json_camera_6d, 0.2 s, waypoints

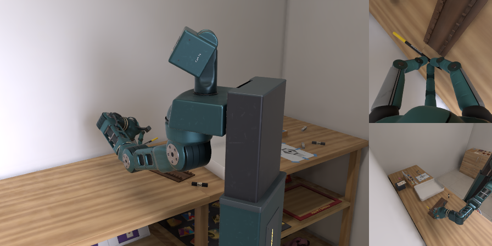R -210 99 1869, 22 64 74, -67 65 -36, 4, tips 0 -16 152, 7 4 152, -7 4 152. Base. Camera 747, 0 -95 -30
{"arm": {"position": [-0.210, 0.099, 1.869], "rotation": [0.712, 0.411, -0.569, -0.667, 0.650, -0.364], "gripper": 0.004, "thumb": [0.000, -0.016, 0.152], "index": [0.007, 0.004, 0.152], "middle": [-0.007, 0.004, 0.152]}, "base": [0.000, 0.000, 0.000]}

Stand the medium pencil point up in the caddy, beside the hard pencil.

{"arm": {"position": [-0.210, 0.084, 1.865], "rotation": [0.711, 0.411, -0.570, -0.667, 0.650, -0.364], "gripper": 0.004, "thumb": [0.000, -0.016, 0.152], "index": [-0.007, -0.004, 0.143], "middle": [0.006, -0.003, 0.144]}, "base": [0.000, 0.000, 0.000]}
